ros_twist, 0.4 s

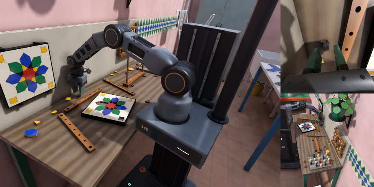R 135 -578 48, 0 -1 -100, -42 91 -1, 33. Base. Camera 616 210 561, -71 -49 -50, -61 79 10

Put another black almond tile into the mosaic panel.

twist: {linear: {x: -0.002, y: -0.012, z: -0.060}, angular: {x: 0.00, y: 0.00, z: 0.12}}
gripper: {position: 0.000}
cmd_vel: {linear: {x: 0.000, y: 0.000}, angular: {z: 0.000}}
